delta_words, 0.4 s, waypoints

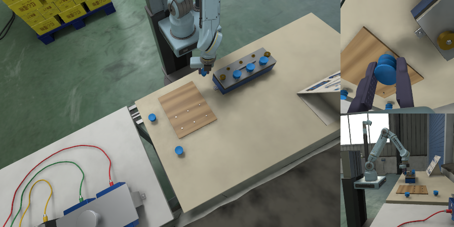R 75 707 500, 0 100 -1, 100 0 -7, 27. Base. Camera 837, -14 92 37, 99 15 0

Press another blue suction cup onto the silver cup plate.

R right 103 away 30 tipaway 0 close 4 B500500500
